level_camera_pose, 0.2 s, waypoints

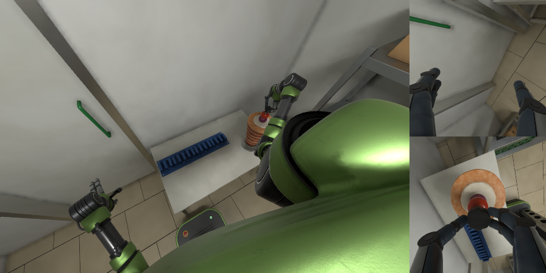R 409 619 643, 0 100 0, 26 0 -96, 33, tips 0 -25 145, 12 24 146, -12 24 146. L -508 739 158, -55 64 55, 45 77 -45, 126, tips 0 75 145, 12 -74 147, -12 -74 147. Base. Head -29 56. Camera 1071, 0 83 56, 100 0 0
R602655411500600500526500404033t500500500i500500500m500500500 L373685290445564555545577455126t500500500i500500500m500500500 B500500500 E500500

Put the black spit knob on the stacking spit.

R602655411500600500518500402018t500513496i500489497m500489497
